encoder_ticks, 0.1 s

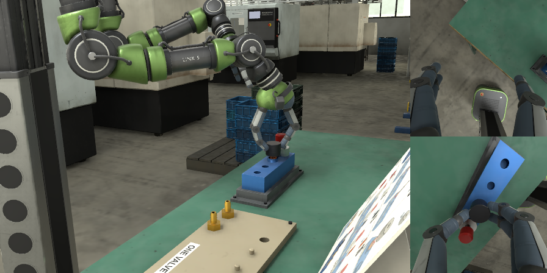R joints -14 3 91 -8 -56 -168, 543 -122 108, -1 0 -100, -100 -6 1, 29, tips 0 -23 145, 12 23 147, -12 23 147. L joints 12 -4 116 40 -95 84, 507 236 219, 37 7 -93, 8 -100 -4, 126, tips 0 75 145, 12 -74 147, -12 -74 147. Torso joints 831. Base. Camera 376 -1107 397, 0 97 -26, 100 -1 -3
1894,2087,3088,1961,1409,134,29,0,-23,145,12,23,147,-12,23,147,2182,2002,3368,2505,973,3005,126,0,75,145,12,-74,147,-12,-74,147,831,0,0,2048

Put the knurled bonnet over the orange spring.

1893,2088,3077,1959,1420,137,14,0,-13,142,12,15,145,-12,13,145,2182,2002,3368,2505,973,3005,126,0,75,145,12,-74,147,-12,-74,147,832,0,0,2048
